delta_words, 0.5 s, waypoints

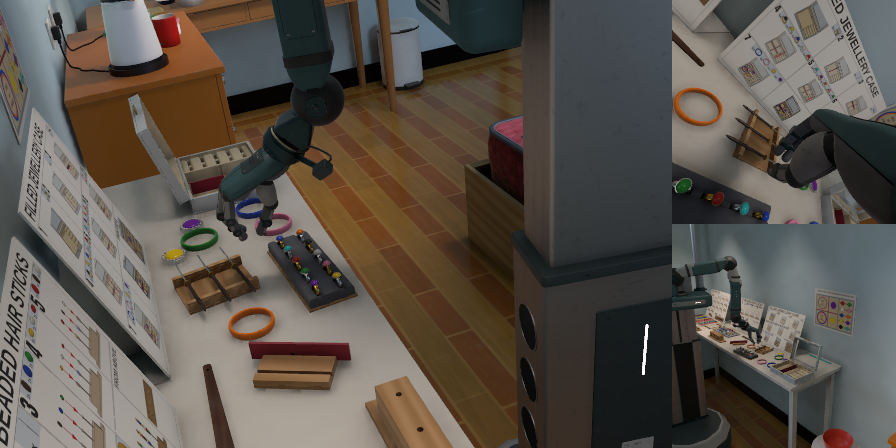R -205 527 997, -12 98 18, -98 -9 -17, 13, tips 15 33 124, 21 61 126, 4 61 125. Base. Camera 615, -7 47 88, 99 14 0

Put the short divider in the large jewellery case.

R right 36 down 7 near 172 tipaway 5 ccw 27 tipright 3 open 1t500500500i500500500m500500500 B500500500
